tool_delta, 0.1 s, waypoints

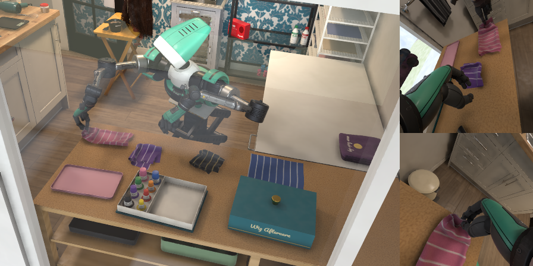R -485 1147 1559, 24 97 -5, -95 24 20, 0, tips 16 44 122, 24 54 125, 6 52 124, -10 43 56, -22 42 51. L -68 1072 1479, 0 100 1, 93 0 37, 19, tips 15 -30 124, 23 -63 125, 6 -64 125, -10 -40 66, -21 -39 59. Base. Camera 1993, 4 59 81, 100 -7 0

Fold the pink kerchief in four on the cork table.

R499502501499500500500t501511495i498493497m500496498r500500500l500500500 L500500501500500500501t500500500i500499500m500500500r500500500l501500500 B500500500
